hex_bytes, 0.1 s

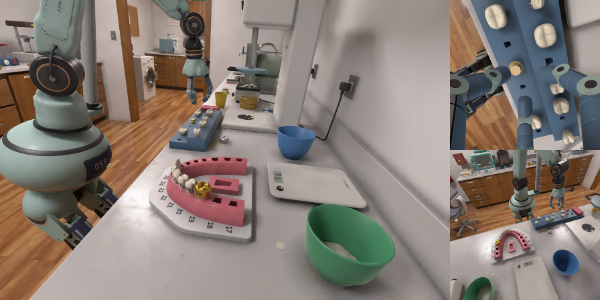R -93 201 865, 8 99 9, 59 3 -81, 36, tips 0 -26 146, 22 13 147, -22 13 146. Base. Camera 326, 3 43 90, 100 -7 0

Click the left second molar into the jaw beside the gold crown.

8A172984E80B81A6ADC00800800800800800800800800800800800800
